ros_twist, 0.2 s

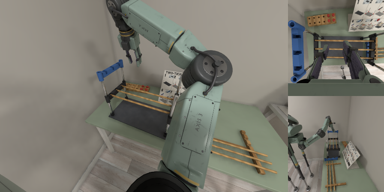R 729 266 429, 38 1 -92, -5 -100 -3, 42. Base. Camera 236 29 624, 72 26 -64, 34 -94 0

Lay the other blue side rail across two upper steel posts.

twist: {linear: {x: -0.014, y: -0.235, z: -0.030}, angular: {x: 0.07, y: -0.03, z: 0.05}}
gripper: {position: 0.042}
cmd_vel: {linear: {x: 0.000, y: 0.000}, angular: {z: 0.00}}
